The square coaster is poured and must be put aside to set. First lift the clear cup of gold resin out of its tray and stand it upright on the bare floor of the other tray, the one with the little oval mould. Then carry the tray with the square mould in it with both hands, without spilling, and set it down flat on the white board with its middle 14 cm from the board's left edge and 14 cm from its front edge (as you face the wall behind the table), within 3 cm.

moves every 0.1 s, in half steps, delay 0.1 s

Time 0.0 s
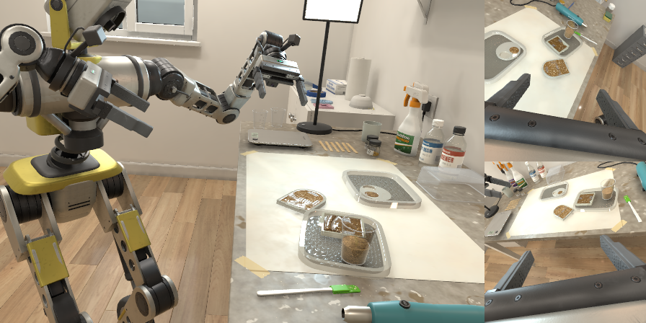C520 R460542418580553529526513404110e377564367 L529543492516558420406484469110e489567568

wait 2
L502502499
L505504496
L510508493e506506493
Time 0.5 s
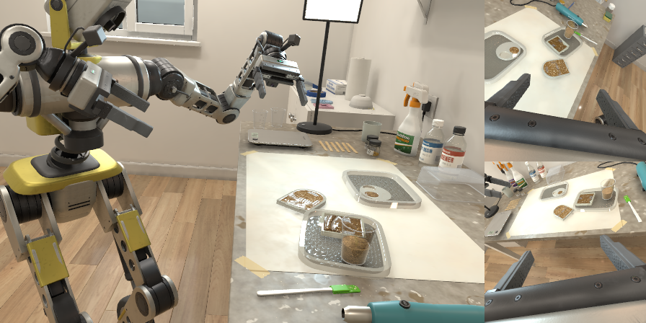C520 R460542418580553529526513404110e377564367 L529543492516558420406484469110e489567568

L513510490498500501500e507510488
L514512487499500503500e509510487
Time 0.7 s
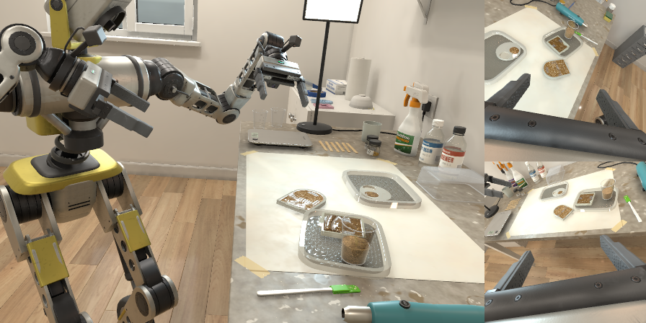C520 R460542418580553529526513404110e377564367 L530544491516558420406484469110e490568567

L517514485e511510486
L520516482e514512482
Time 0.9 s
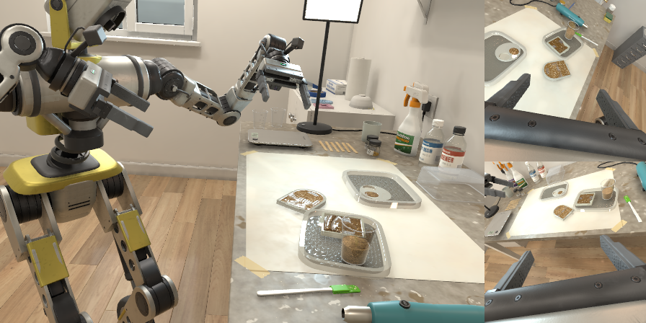C520 R460542418580553529526513404110e377564367 L532546490515558420406483469110e491569566

L521520475499500503500e515514480
L523522469e516514477
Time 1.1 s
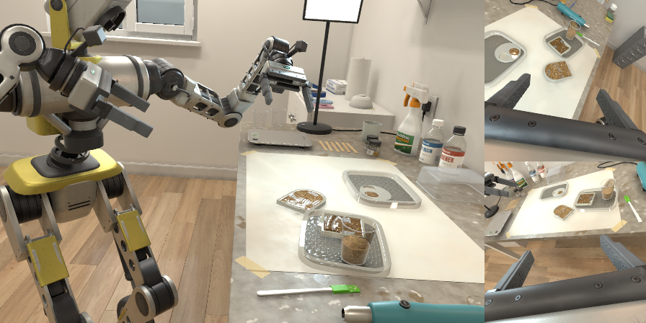C520 R460542418580553529526513404110e377564367 L534547487515558420406482469110e493571563

L526524466e519512474
L524524462502500499500e521512470
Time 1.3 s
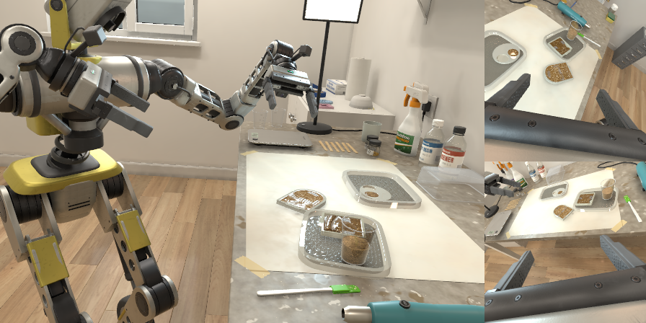C520 R460542418580553529526513404110e377564367 L537550484514558420407481470110e494572561

L524526458504502498500e522512467
L524528453504502498500e525508464
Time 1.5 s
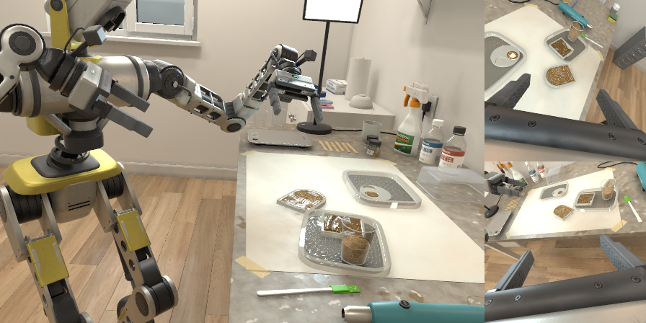C520 R460542418580553529526513404110e377564367 L539553480514559420406482470110e497573557

L524528447505504497500e526506461
L521528441507504497500e529504458
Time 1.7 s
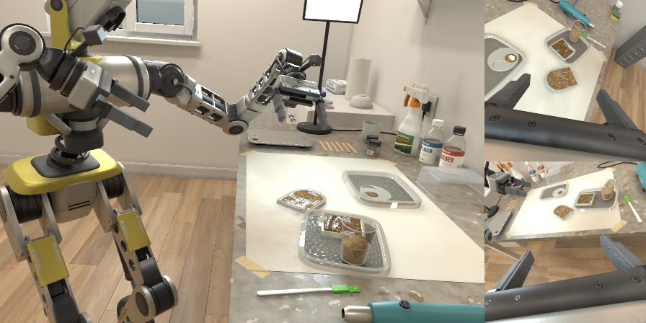C520 R460542418580553529526513404110e377564367 L542556474514560421406483470110e500574553

L519526438507504497500e528502456
L518526434507502497500e529500453
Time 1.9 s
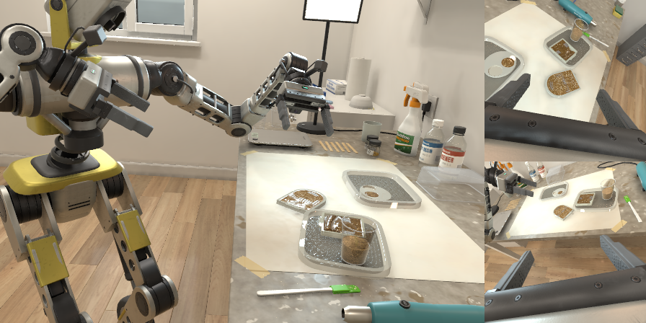C520 R460542418580553529526513404110e377564367 L544559468513562423405485472110e503574548

L516526431508500498500e529498453
L513526428508496503500e528496452
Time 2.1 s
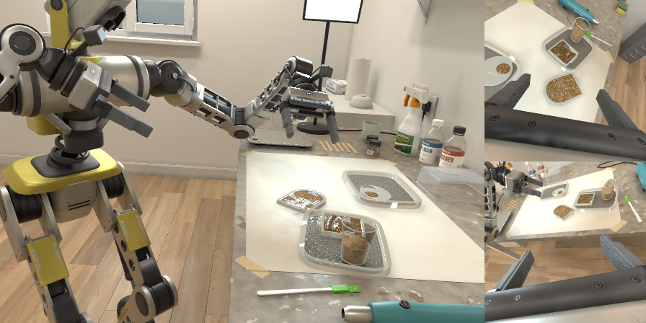C520 R460542418580553529526513404110e377564367 L546561460513564425405487472110e506574543

L508524423507494506500e526494448
L504524419506492508500e526492446
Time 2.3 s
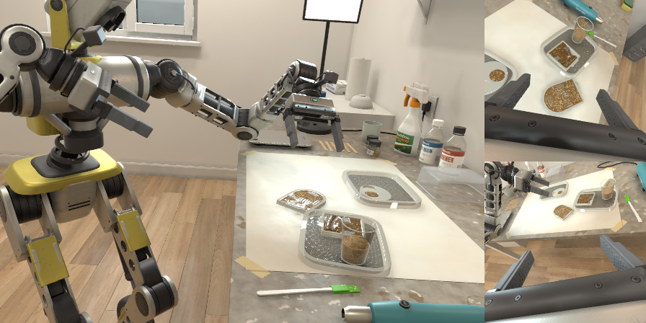C520 R460542418580553529526513404110e377564367 L547564453513567427405486470110e509573538

L499522419507488510500e525488444
L497520418505484511500e525484444
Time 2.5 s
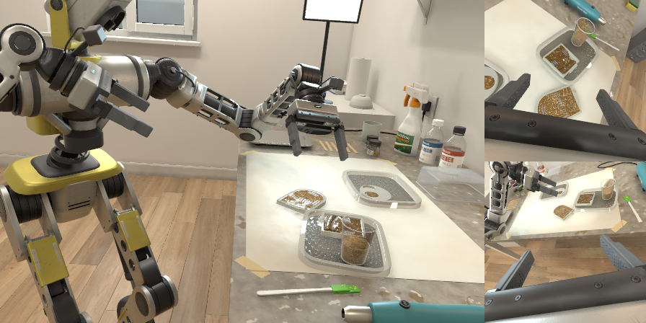C520 R460542418580553529526513404110e377564367 L547567444513569429407484467110e512571531

L495516418504484509500e523480445
L494516421505484506500e521476446
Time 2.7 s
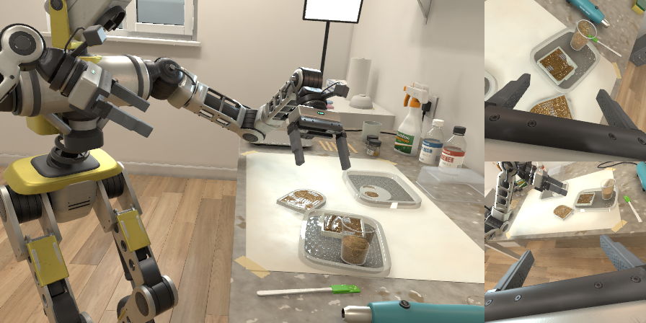C520 R460542418580553529526513404110e377564367 L547569435515571432410482461110e514569526

L494512426506484504500e519472447
L495508432507484501500e517470448
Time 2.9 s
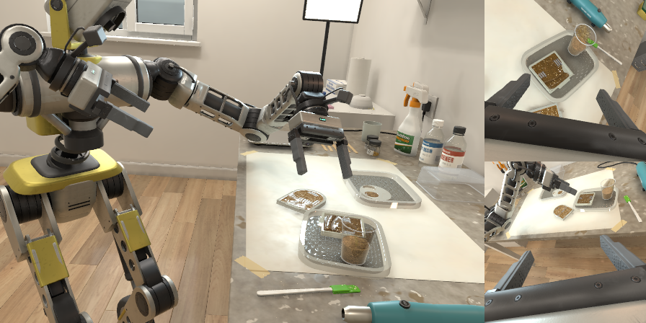C520 R460542418580553529526513404110e377564367 L546570427517573434412481456110e516566520

L497504437505484497500e516466453
L498502444506484493500e513464456
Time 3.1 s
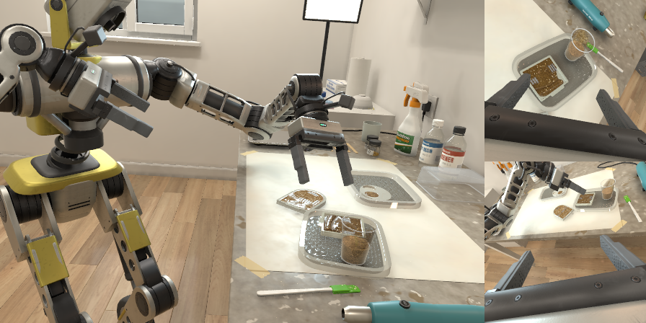C520 R460542418580553529526513404110e377564367 L546571419521575437415482450110e518563514

L501498451505484491500e511464462
L504496456505484491500e509464467
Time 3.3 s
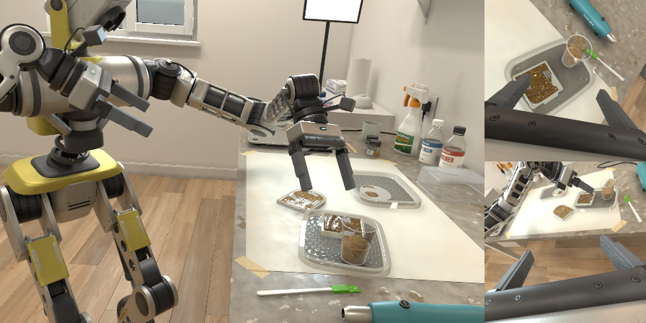C520 R460542418580553529526513404110e377564367 L545571414527576440418486445110e519559510

L505494464502486490500e507466468
L507492468502488490500e505466473
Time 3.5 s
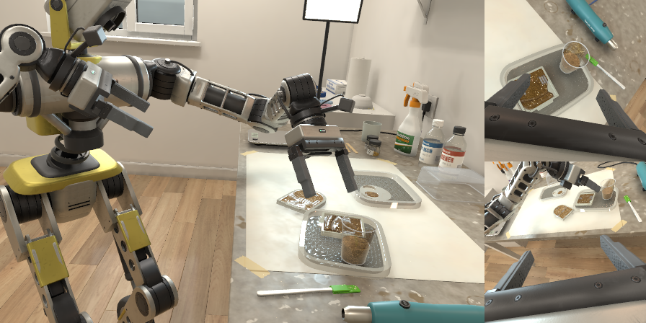C520 R460542418580553529526513404110e377564367 L546571409533576443421489440110e520555506

L508490474502488490500e503470474
L510490478501490488500e503470479
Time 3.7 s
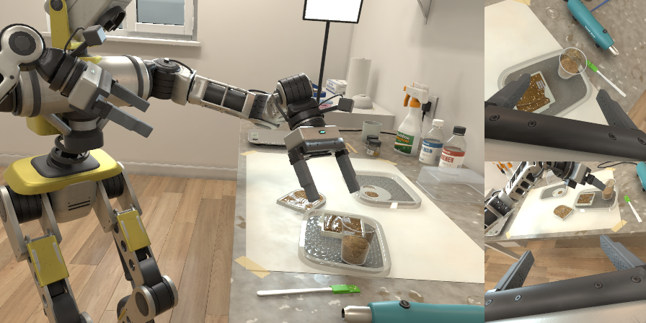C520 R460542418580553529526513404110e377564367 L547570406538575445423493437110e520552503

L509490482501492488500e502474486
L509490487500492491500e501478488
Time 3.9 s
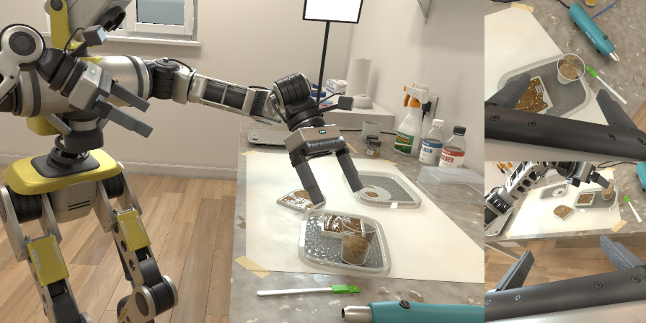C520 R460542418580553529526513404110e377564367 L548569404543573447425496434110e520549502

L507490490499494494500e500482487
L506494493500496496500e500486491
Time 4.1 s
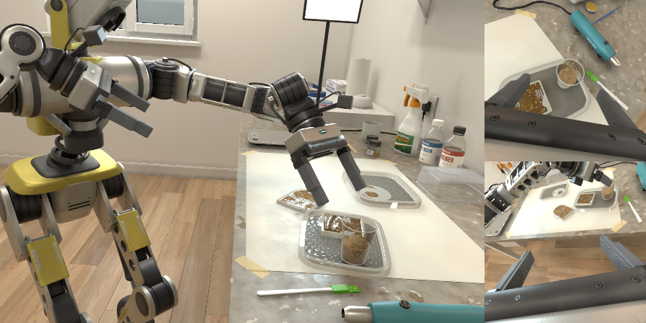C520 R460542418580553529526513404110e377564367 L549568402547572449427499432110e520547500

L505496496500498496500
L503498496499498498500
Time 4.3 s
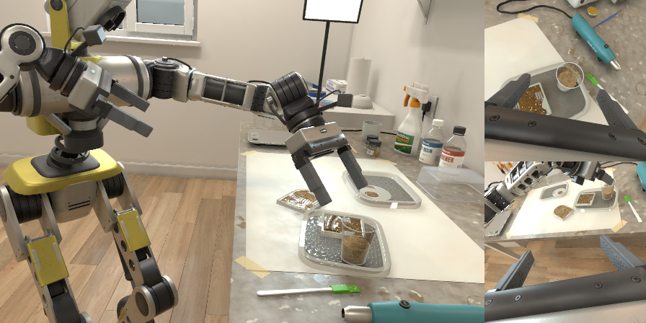C520 R460542418580553529526513404110e377564367 L549567402549571449428500431110e520546500

hold
L500500500
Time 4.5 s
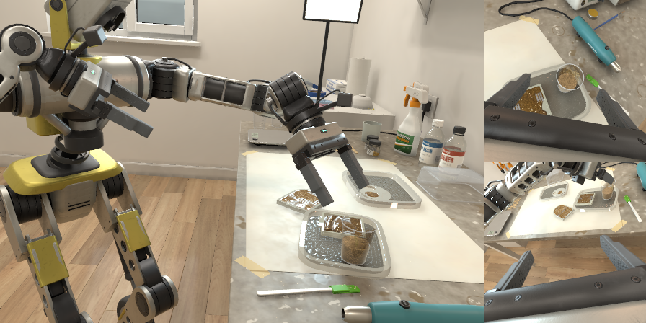C520 R460542418580553529526513404110e377564367 L549567402549571449428500430110e520546499

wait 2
L503510496500500500497
L507522492
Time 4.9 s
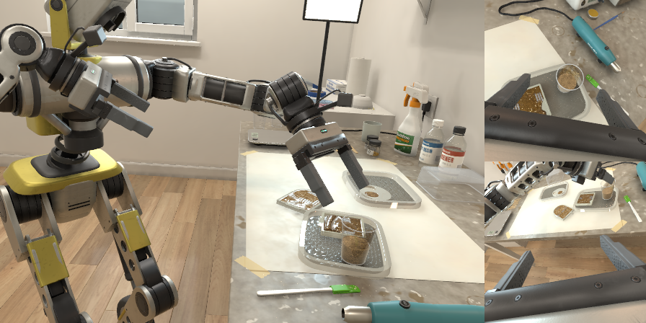C520 R460542418580553529526513404110e377564367 L549567402549571449428500430110e520546499

L514542482
L521556475500500500497
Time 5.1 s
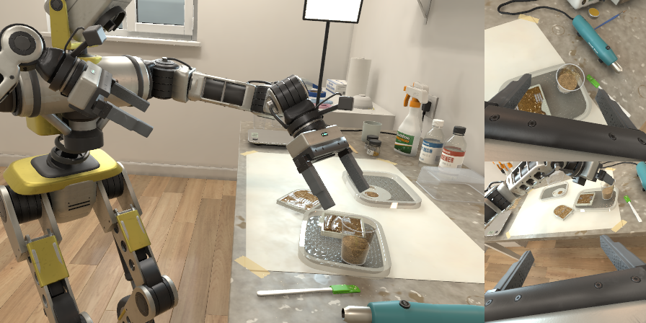C520 R460542418580553529526513404110e377564367 L550570400549571449428500430107e520548498

L526566470
L526564470500500500497
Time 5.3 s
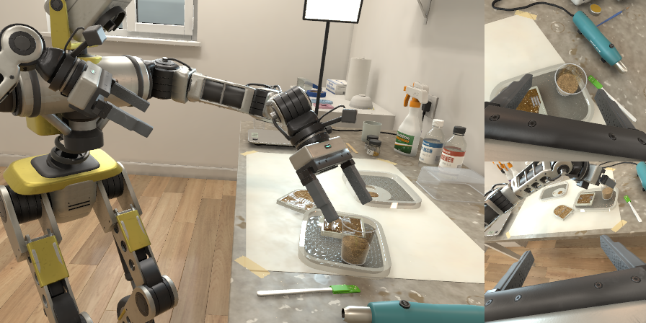C520 R460542418580553529526513404110e377564367 L553576397549571449428500430104e519550495

L523554474
L519540480499500498497
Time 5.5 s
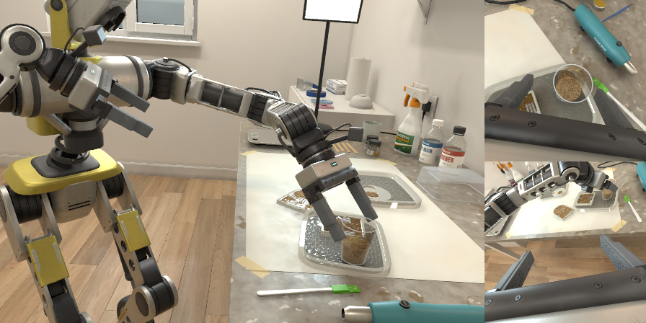C520 R460542418580553529526513404110e377564367 L556583394549571450428500430101e517553492

L514524487
L507512492500500500497
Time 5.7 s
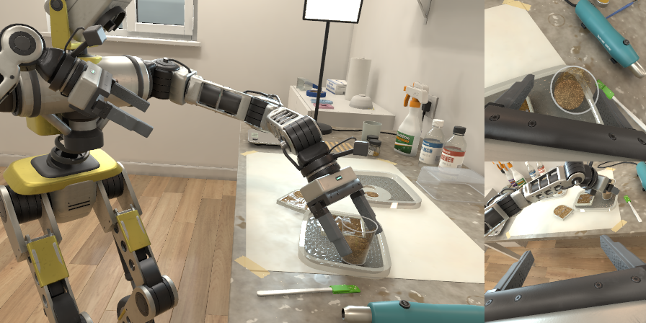C520 R460542418580553529526513404110e377564367 L558587392549571449428500430098e517554491

L503504496
L502502499500500500497
